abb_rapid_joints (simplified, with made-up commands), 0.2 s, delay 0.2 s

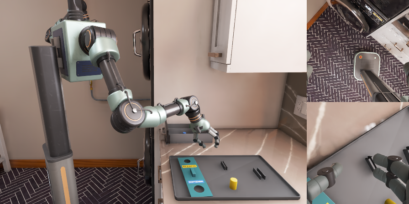R joints -7 38 101 18 -70 72, 479 -474 93, 41 -26 -88, 39 -82 42, 43, tips 0 -30 145, 12 29 146, -12 30 147. L joints 65 99 143 -44 106 -29, 237 305 574, 32 -8 -94, 2 -100 9, 126, tips 0 75 145, 12 -74 147, -12 -74 147. Torso joints 931. Base. Camera -215 -979 536, 56 78 -27, 81 -59 -1
T_ROB_R: MoveAbsJ [-7.2,37.7,101.3,18.5,-69.8,71.6], v10, fine, tool0;
T_ROB_R: g_MoveTo 42.5;
T_ROB_R: Set_thumb [0.0,-30.3,145.2];
T_ROB_R: Set_index [11.5,29.2,146.3];
T_ROB_R: Set_middle [-11.5,29.5,146.8];
T_ROB_L: MoveAbsJ [64.9,99.1,142.7,-44.3,106.4,-29.5], v10, fine, tool0;
T_ROB_L: g_MoveTo 126.1;
T_ROB_L: Set_thumb [0.0,75.1,145.4];
T_ROB_L: Set_index [11.5,-74.1,146.5];
T_ROB_L: Set_middle [-11.5,-74.1,146.5];
Set_torso [931.4];
Set_base [0.0,0.0,0.0];

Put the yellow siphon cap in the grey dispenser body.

T_ROB_R: MoveAbsJ [-1.0,51.5,81.5,43.4,-74.9,65.2], v500, fine, tool0;
T_ROB_R: g_MoveTo 43.0;
T_ROB_R: Set_thumb [0.0,-30.4,145.1];
T_ROB_R: Set_index [11.5,29.4,146.2];
T_ROB_R: Set_middle [-11.5,29.6,146.7];
T_ROB_L: MoveAbsJ [64.9,99.1,142.7,-44.4,106.5,-29.4], v10, fine, tool0;
Set_base [0.1,-0.1,0.0];
